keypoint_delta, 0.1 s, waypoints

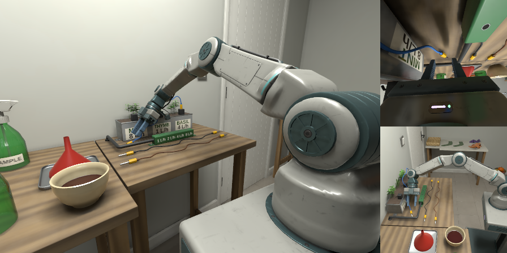R -243 213 736, -51 76 -40, 62 0 -78, 41. Base. Camera 1117, 0 24 97, 100 0 0

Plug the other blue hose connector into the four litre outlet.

R485505489509510505511510506 B500500500
